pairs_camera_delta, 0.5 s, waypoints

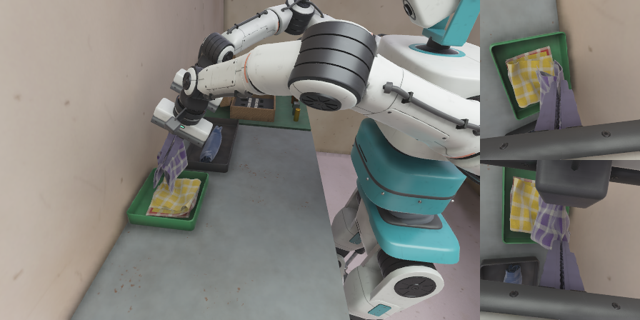R -179 -82 780, -49 71 51, -87 -46 -20, 2. L -200 -3 722, -47 59 65, -87 -45 -22, 4. Base. Camera 624, 4 -81 -58

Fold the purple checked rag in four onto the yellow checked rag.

R: position x=-18 y=+3 z=+4 rotation rx=+0.3 ry=-1.2 rz=+1.7 grip=+2 | L: position x=-19 y=+3 z=+4 rotation rx=+0.3 ry=-1.6 rz=+1.4 grip=-4 | base forward=+0 left=+0 turn_left=+0.0
